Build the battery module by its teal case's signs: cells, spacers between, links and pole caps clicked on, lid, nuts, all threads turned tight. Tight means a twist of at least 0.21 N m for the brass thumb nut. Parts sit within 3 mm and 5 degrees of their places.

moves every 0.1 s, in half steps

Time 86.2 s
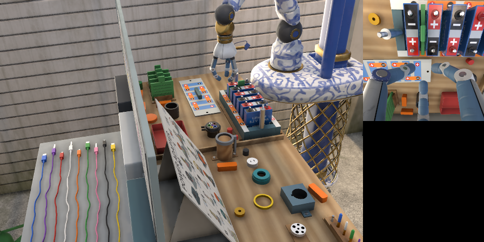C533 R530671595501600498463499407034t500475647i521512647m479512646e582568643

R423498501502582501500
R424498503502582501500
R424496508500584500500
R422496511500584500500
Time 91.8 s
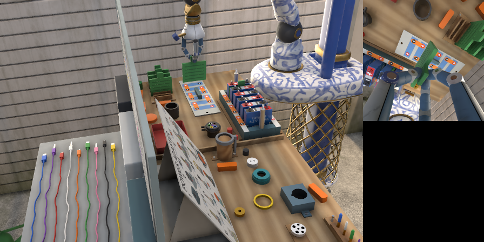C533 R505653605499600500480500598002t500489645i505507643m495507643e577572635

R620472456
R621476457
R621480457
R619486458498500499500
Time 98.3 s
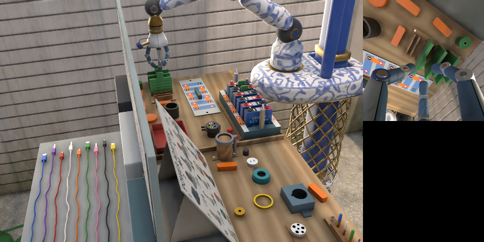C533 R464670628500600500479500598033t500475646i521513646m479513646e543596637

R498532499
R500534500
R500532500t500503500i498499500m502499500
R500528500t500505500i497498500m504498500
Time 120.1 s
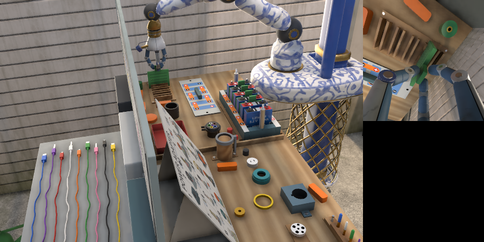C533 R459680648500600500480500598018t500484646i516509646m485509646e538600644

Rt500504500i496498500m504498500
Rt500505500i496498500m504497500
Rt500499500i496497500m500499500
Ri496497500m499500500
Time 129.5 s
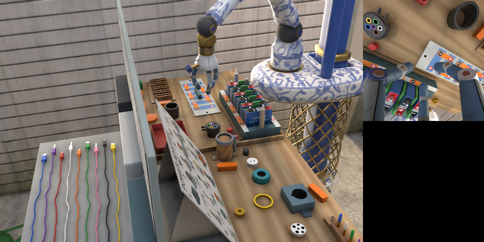C533 R509675582499600505480494598043t500470646i526515647m475515646e570580621

R387532561505504503500
R389532562505504503500
R390532560505504503500
R394534557504502502500
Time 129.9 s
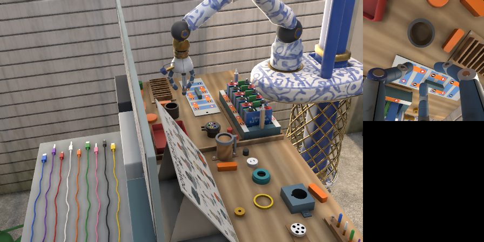C533 R486682595498600509483491598043t500470646i526515647m475515646e555590621

R398532553504502502500
R415526546504502502500
R440518532504502502500
R467510517
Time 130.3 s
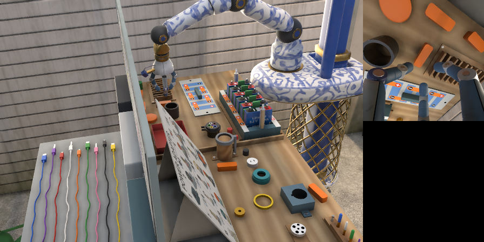C533 R468687605499599512485488598043t500470646i526515647m475515646e543604623

R486504506
hold
hold
hold
hold
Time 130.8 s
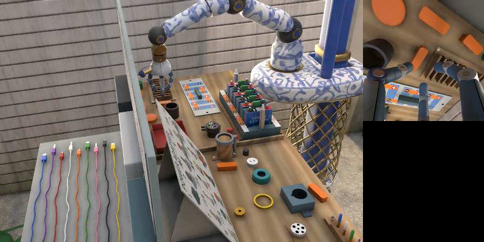C533 R466688606498599512485488598043t500470646i526515647m475515646e542605623

hold
hold
R500504500
R500508500
R500510500
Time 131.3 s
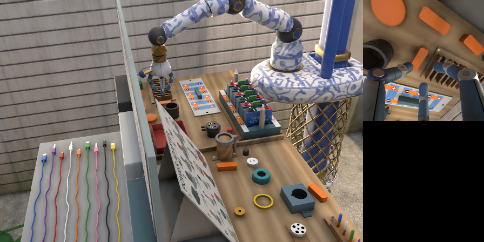C533 R466689606498599512485488598043t500470646i526515647m475515646e541605623

R503510499500502500500
R503510499
R500510500
R500510500
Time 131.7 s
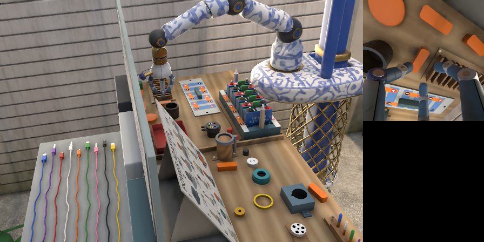C533 R466691605498599512486488598043t500470646i526515647m475515646e541606622

R500508500
R500508500
R500510500
R500510500
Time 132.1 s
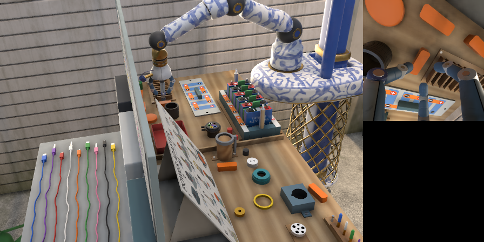C533 R466693605498599512486488598043t500470646i526515647m475515646e541607622

R501510498
R502510501
R502510501
R500510500
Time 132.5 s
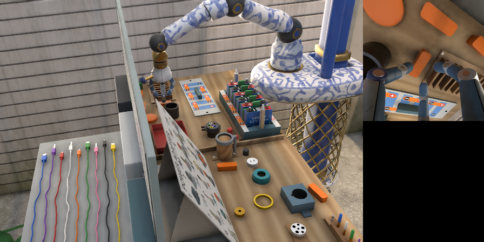C533 R467695605498599512486488598043t500470646i526515647m475515646e541607622

R500510500
R500510500
R500510500
R500510500
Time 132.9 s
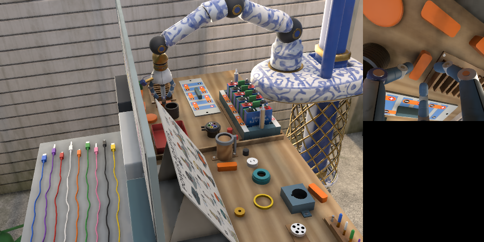C533 R466697605498599512486488598043t500470646i526515647m475515646e540609622

R500510500
R502510501
R502510501
R500510500
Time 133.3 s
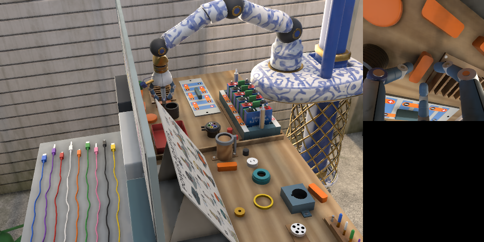C533 R467700605498599512486488598043t500470646i526515647m475515646e540609621

R500510500
R500510500
R500508500e496502507
R500506500
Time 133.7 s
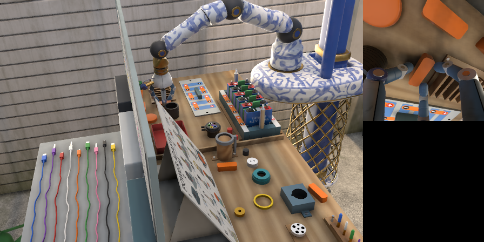C533 R467702605498599512486488598043t500470646i526515647m475515646e539610622

hold
R500500500500502500500
R500498500
hold
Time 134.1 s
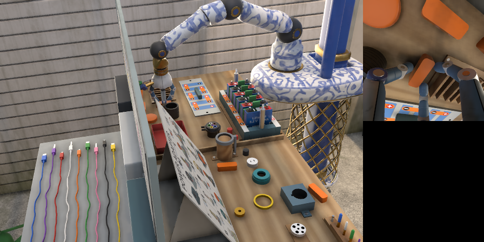C533 R466702605498599512487488598043t500470646i526515647m475515646e539610622

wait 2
Rt500505500i496497500m503498500
hold
Ri496497500m503498500
Rt500504500i495497500m503498500
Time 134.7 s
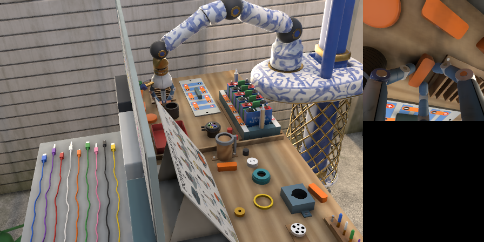C533 R466702605498599512487488598035t500475646i522513647m477513646e539610622

Rt500504500m503498500
Rt500502500i495497500m503498500
Rt500499500i500500499m504498500
Ri501500499m504497500
